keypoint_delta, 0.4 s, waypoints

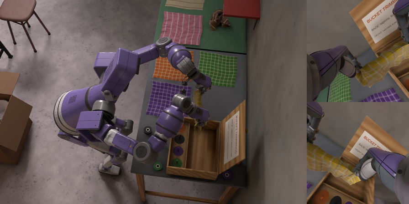R 226 1535 755, 0 100 0, 99 0 -14, 0, tips 13 41 122, 21 47 125, 5 49 124, -12 47 122. L 251 1536 930, 0 100 0, -99 0 14, 0, tips 12 -47 120, 22 -48 125, 4 -52 123, -12 -47 122. Base. Camera 2583, -1 87 49, 100 1 0

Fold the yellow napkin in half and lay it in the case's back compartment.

R486501429499499499499500499t506525487i497481489m500493496r500500500 L486500429501501499501501499t507480490i496521489m500505497r500500500 B500500500
